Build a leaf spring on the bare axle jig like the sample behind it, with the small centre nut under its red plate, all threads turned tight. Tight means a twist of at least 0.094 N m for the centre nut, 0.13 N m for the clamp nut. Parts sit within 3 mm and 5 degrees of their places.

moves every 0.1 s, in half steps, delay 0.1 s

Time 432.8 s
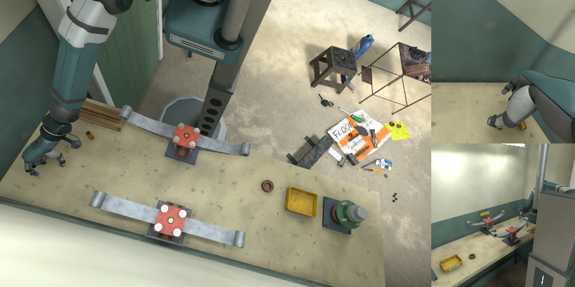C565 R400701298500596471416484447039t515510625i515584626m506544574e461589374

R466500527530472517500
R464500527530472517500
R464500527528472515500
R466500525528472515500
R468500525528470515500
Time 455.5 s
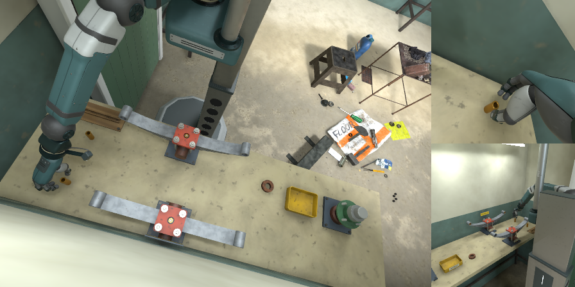C565 R412701289500600500440500420035t515522624i524571626m506572625e467591369

R502508500i500501500
R500508500
R500508500
R500508500t500499500
R500508500
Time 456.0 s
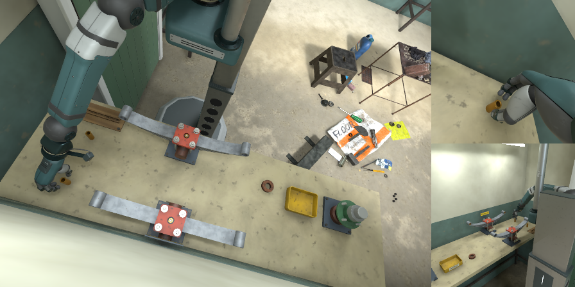C565 R413703289500600500440500420034t515523624i524572625m506571625e467593368

R500508502
R500510502
R500510500t500505500i500495500m500495500
R500508500
R500506500i500495500m500495500
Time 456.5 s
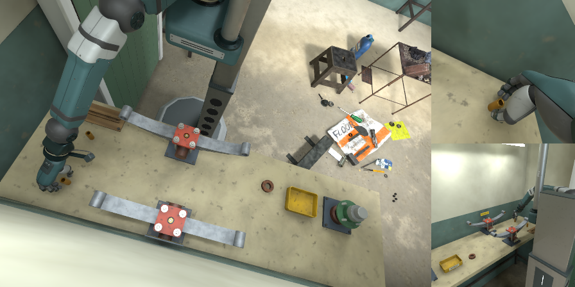C565 R413705289500600500440500420029t515525624i524569625m506569625e467596368

Rt500504500i500495500m500495500
Rt500504500i500495500m500495500
Rt500504500i500495500m500495500
Rt500504500i500495500m500495500
Rt500504500i500495500m500495500
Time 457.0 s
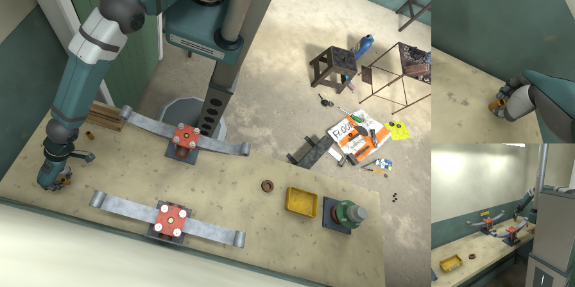C565 R413706289500600500440500420016t515530624i524561625m506561625e467597368

Rt500499500i500495500m501500500
Rt500503499i500499499m500499499
Rt501509497i499498498m500497498
Rt501512497i499498499m499495498
R500494500t501510497i499496499
